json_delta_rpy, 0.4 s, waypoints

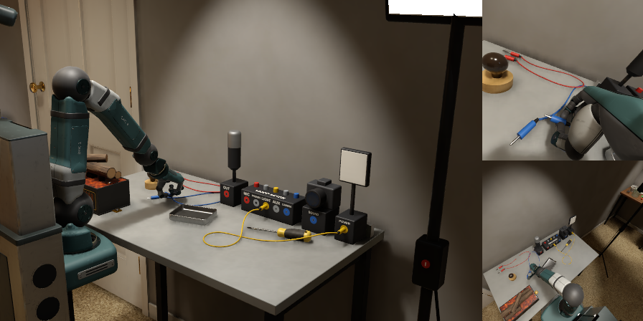R 474 88 13, 7 30 -95, 97 -24 -1, 1, tips 18 34 106, 19 57 108, 6 44 64. Camera -636 -1294 669, 70 66 -28, 69 -73 1

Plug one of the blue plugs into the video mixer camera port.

{"arm": {"position": {"x": -13.0, "y": -25.0, "z": 82.6}, "rotation": {"roll": 2.2, "pitch": 6.3, "yaw": -7.8}, "grip": 0.00, "thumb": {"thumb_x": 0.0, "thumb_y": 5.0, "thumb_z": -2.0}, "index": {"index_x": 1.0, "index_y": -6.3, "index_z": -2.1}, "middle": {"middle_x": 0.0, "middle_y": 0.2, "middle_z": -0.5}}}
